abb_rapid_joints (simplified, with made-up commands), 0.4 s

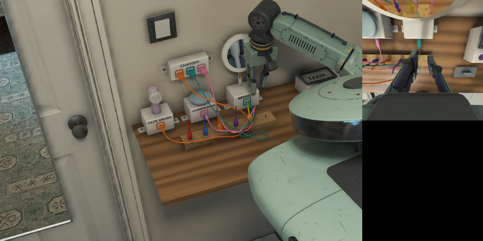R joints 70 115 -69 94 111 -100 37, 709 -134 132, 16 -1 -99, -9 -100 0, 23. Torso joints 588. Base. Camera -370 500 1012, 73 -26 -63, -40 -91 -9
MoveAbsJ [69.6,114.7,-68.5,93.7,111.5,-100.2,37.2], v10, fine, tool0;
g_MoveTo 23.2;
Set_torso [588.1];
Set_base [0.0,0.0,0.0];

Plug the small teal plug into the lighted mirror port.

MoveAbsJ [88.7,107.9,-50.9,116.8,107.5,-90.4,37.1], v300, fine, tool0;
g_MoveTo 69.5;
